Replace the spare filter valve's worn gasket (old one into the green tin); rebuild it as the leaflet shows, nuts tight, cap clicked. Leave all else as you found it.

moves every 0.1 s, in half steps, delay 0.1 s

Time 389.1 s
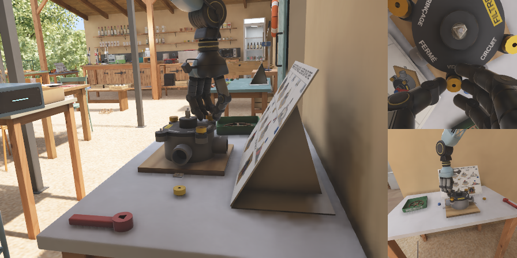C513 R512542476500600500442500581022t500479676i530512676m500524679r470513676e427405435

R498498499500604500500
R498498499500604500500
R500500500500602500500
R499500502500602500500
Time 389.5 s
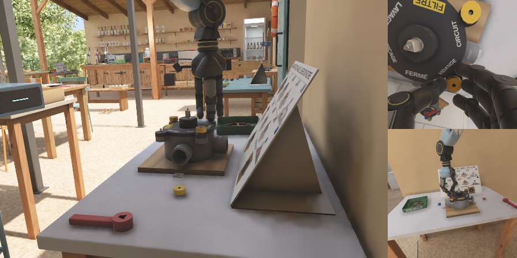C513 R511542476500600500511500599022t500479676i530512676m500524679r470512676e425402444

R499498502500604500500
R499498502500604500500
R500500500500604500500
R500500500500604500500
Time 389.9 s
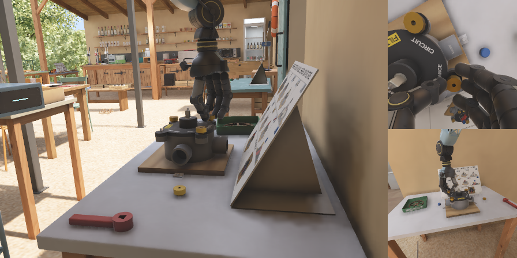C513 R511542477500600500575500567022t500479676i530512676m500524679r470512676e423400453

R502498501500604500500
R502498501500604500500
R502500501500604500500
R502500501500602500500
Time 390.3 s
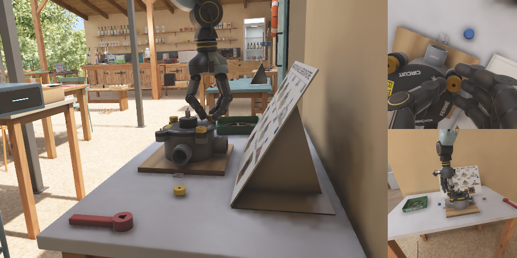C513 R511542477500600500600500500022t500479676i530512676m500524679r470512676e422399462

R502500501500602500500
R502498501500604500500
R503500499500604500500
R503500499500604500500
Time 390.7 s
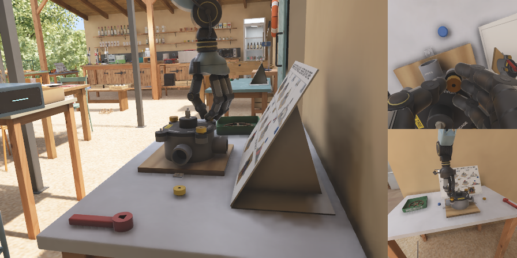C513 R511542477500600500575500433022t500479676i530512676m500524679r470512676e420400472

R503500499500604500500
R503500499500604500500
R503500499500602500500
R501500498500602500500i500499500m500485495r500499500
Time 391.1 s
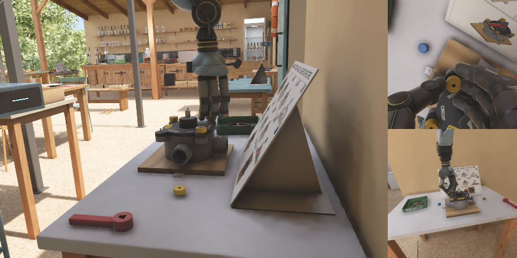C513 R511542477500600500511500401022t500479676i530512676m500524679r470512676e419401481

R501500498500604500500
R501500498500604500500
R502500497500604500500
R502500497500604500500e496522551
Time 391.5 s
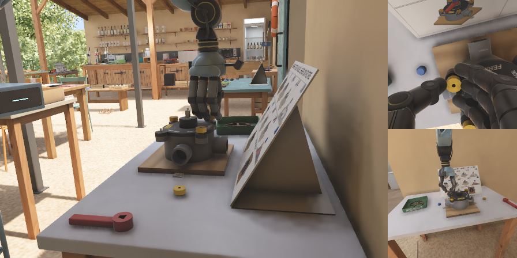C513 R512542477500600500442500419022t500479676i530511676m500524679r470511676e418404490

R502500497500604500500
R501500498501596498500
R501500498501562498500
R499500497500526500500
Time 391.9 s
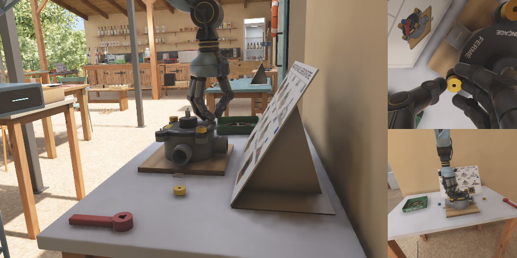C513 R512542477500600500403500477022t500479676i530511676m500524679r470511676e418408500

hold
hold
R500500500500496500500t500508498m500488496
R500500500500490500500t500503499m500496499
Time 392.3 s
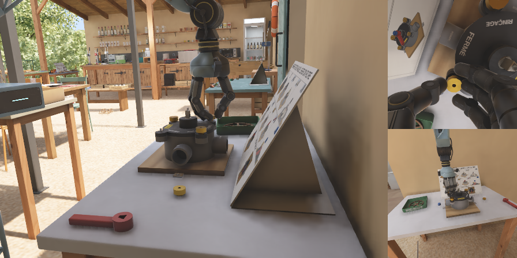C513 R512542477500600500401500488022t500479676i530511676m500524679r470511676e417409501

R500500500500458500500t500499500m500501500
R500500500500424500500i500501500r500501500
R497500501500402500500t500499500i500502500r500502500
R497500501500398500500t500499500m500501500
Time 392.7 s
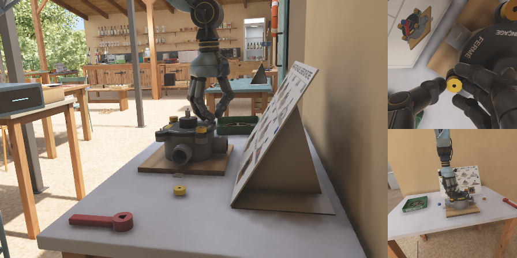C513 R512542477500600500408500462025t500478676i530511676m500526679r470511676e418408498

R496500502500396500500t500497500i500504500m500503500r500504500
R497498501500396500500t500493500i500510501m500505500r500510501
R497500501500396500500t500491499i500512501m500504499r500513501
R497498501500396500500t500494499i500511501m500501499r500511501
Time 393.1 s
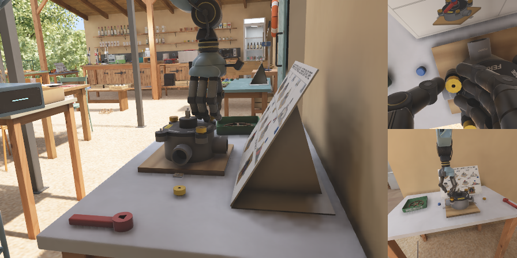C513 R512542477500600500456500410031t500475676i530516676m500529679r470516676e419404488

R497500501500396500500t500498500i500507501m500499499r500507501
R498500499500398500500m500498500
R498500499500398500500m500498500
R498498499500396500500t500501500m500498500e504492458
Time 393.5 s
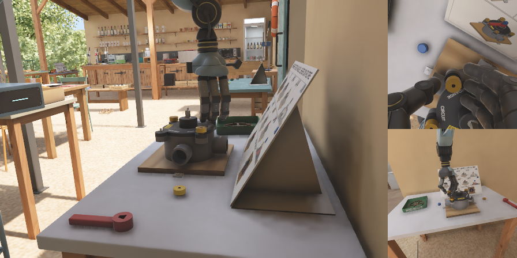C513 R511542477500600499528500404037t500469676i530527677m500530678r470527677e420401479

R497498498500396500500
R499500497500398500500
R499500497500398500500
R499500497500396500500
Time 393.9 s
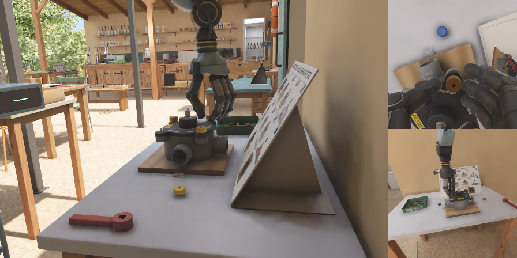C513 R511542477500600499585500447035t500470676i530527678m500528678r470527678e421400470

R498500499500396500500
R499500497500398500500
R500500496500398500500
R502500497500396500500
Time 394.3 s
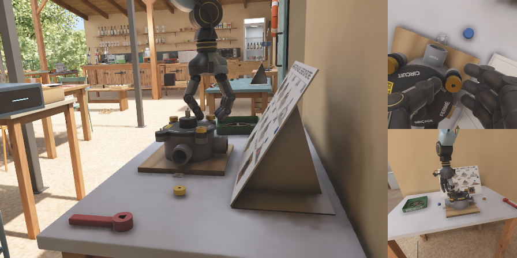C513 R511542477500600500599500517035t500470676i530527678m500528678r470527678e422399461

R501500498500396500500
R501500498500398500500
R501500498500398500500
R503500499500396500500
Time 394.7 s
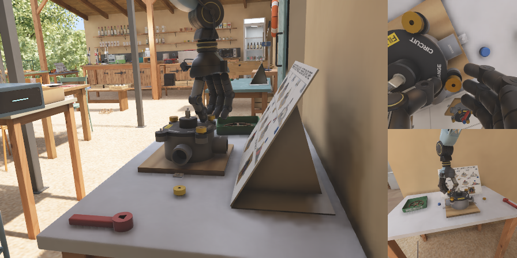C513 R511542476500600500562500578035t500470676i530527678m500528678r470527678e424400451

R503500499497396501500
R501500498498396499500
R500500500500398500500
R501502498500398500500
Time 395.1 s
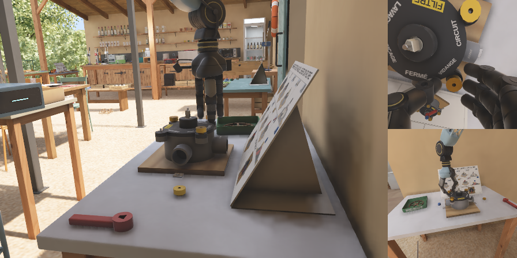C513 R511542476500600500494500600035t500470676i530527678m500528678r470527678e426403441

R502500501500398500500
R502500501500396500500
R502500501500396500500
R502502501500398500500
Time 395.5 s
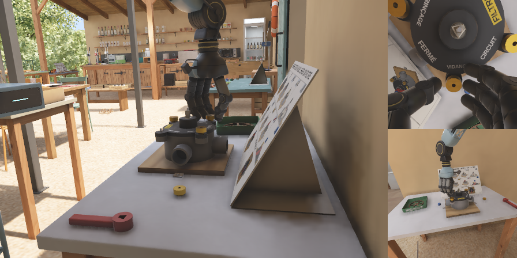C513 R512542476500600500429500571035t500470676i530527678m500528678r470527678e428406432

R501502503498406499500
R499500502498438499500
R499500502500474500500
hold
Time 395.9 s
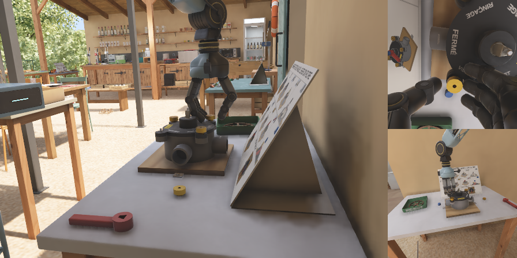C513 R512542477500600500401500516035t500470676i530527678m500528678r470527678e429411424

R500500500500500500500
hold
Rt500503500i500498500m500497500r500498500
R501500498500502500500t500506500i500495500m500493500r500494500
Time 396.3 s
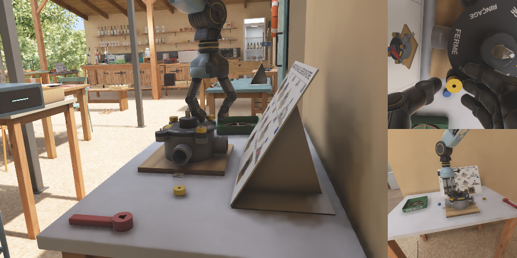C513 R512542477500600500401500514035t500470676i530527678m500528678r470527678e429411424

R501500498500504500500t500510500i500491500m500490500r500491500
R503498499500504500500t500501500i500501501m500499500r500501501
R503500499500504500500t500502499i500502500m500498499r500502500
R503500499500504500500t500505497i500501499m500496497r500501499
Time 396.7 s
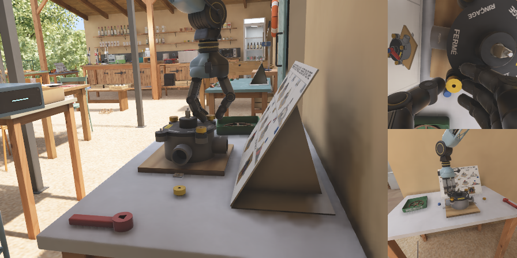C513 R512542477500600500401500516025t500477676i530521678m500525679r470521678e429411424

R500500500500522500500t500510496i500496498m500492497r500496498
R499500497500558500500
R499500497500588500500t500508498i500495499m500490498r500495499
R498498499501602498500m500489498
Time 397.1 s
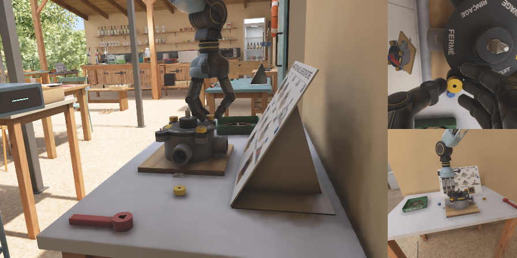C513 R512542476500600500406500533023t500480674i530521676m500526678r470521677e429410427

R498498499501604498500i500497500r500497500
R497498498502604501500t500508497i500497500m500488497r500497500
R498500499502604501500t500509497m500488497
R498500499500604500500i500498500m500487497
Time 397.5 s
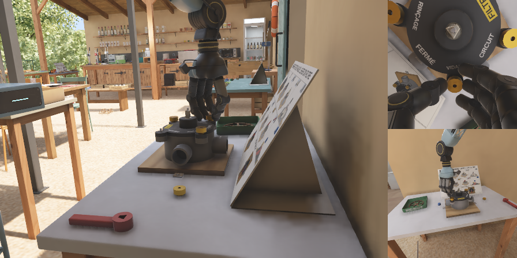C513 R512542476500600500451500587022t500480674i530517676m500526679r470517676e427405435

R497498501500604500500r500499500
R497500501500604500500t500509497i500499500m500486496r500499500
R497500501500604500500i500499500
R499500502500602500500
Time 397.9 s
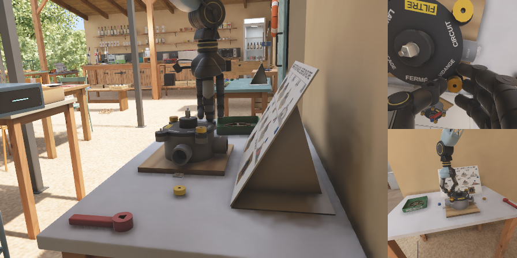C513 R511542476500600500522500598022t500480674i530515676m500525679r470515676e425402444

R499500502500602500500
R499500502500604500500
R501500503500604500500
R501500503500604500500
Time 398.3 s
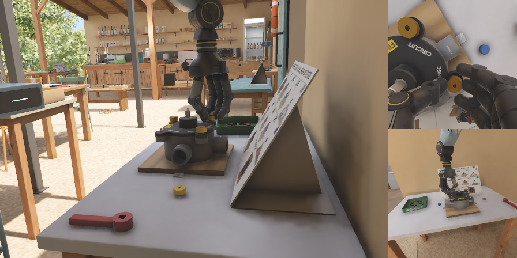C513 R510542476500600500581500558022t500480674i530515676m500525679r470515676e423400454

R501500503500604500500
R501500503500604500500
R502500501500602500500
R502500501500602500500
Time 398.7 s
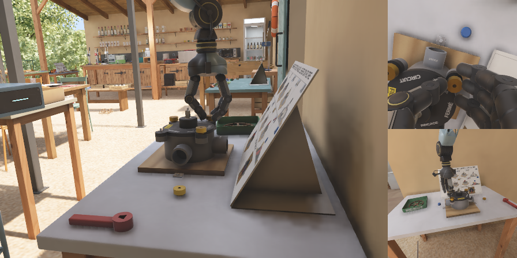C513 R510542477500600500599500489022t500480675i530515676m500525679r470515676e422399463

R502500501500604500500
R503500499500604500500e493506554
R503500499500604500500
R503500499500604500500
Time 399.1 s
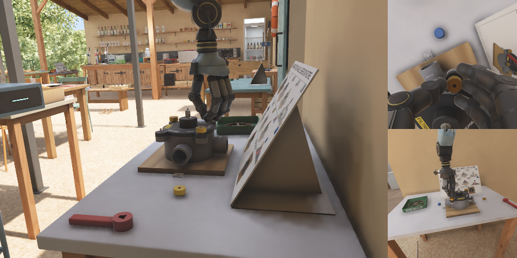C513 R511542478500600500567500426022t500480675i530515676m500525679r470515676e420400473

R503500499500604500500
R503500499500604500500
R503500499500604500500
R504500498500602500500
